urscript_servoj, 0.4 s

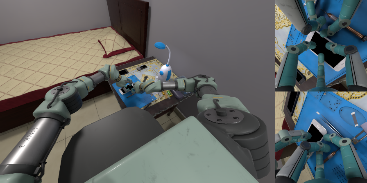R joints 46 55 -73 118 38 -70 -96, 539 -246 24, 70 11 -71, -70 -11 -71, 15, tips 0 16 125, 14 7 147, -14 2 147. L joints 77 -12 -100 43 -95 61 -169, 571 -206 29, 6 -45 -89, -92 33 -23, 29, tips 0 22 145, 20 -11 146, -19 -11 146. Torso joints 70. Camera 91 -38 598, 55 -30 -78, -47 -88 0
servoj([0.8010, 0.9557, -1.2662, 2.0521, 0.6695, -1.2141, -1.6733]) # right
rq_move(229) # right
set_thumb([0.000, 0.016, 0.125]) # right
set_index([0.014, 0.007, 0.147]) # right
set_middle([-0.014, 0.002, 0.147]) # right
servoj([1.3510, -0.2147, -1.7517, 0.7517, -1.6641, 1.0612, -2.9417]) # left
rq_move(203) # left
set_thumb([0.000, 0.022, 0.145]) # left
set_index([0.020, -0.011, 0.146]) # left
set_middle([-0.019, -0.011, 0.146]) # left
set_torso([0.070])

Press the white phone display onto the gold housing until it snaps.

servoj([0.8004, 0.9543, -1.2665, 2.0498, 0.6675, -1.2140, -1.6731]) # right
rq_move(227) # right
set_thumb([0.000, 0.017, 0.121]) # right
set_index([0.013, 0.007, 0.147]) # right
set_middle([-0.014, 0.003, 0.147]) # right
servoj([1.3714, -0.2072, -1.7493, 0.7748, -1.6633, 1.0718, -2.9276]) # left
rq_move(193) # left
set_thumb([0.000, 0.026, 0.147]) # left
set_index([0.022, -0.012, 0.147]) # left
set_middle([-0.022, -0.012, 0.147]) # left
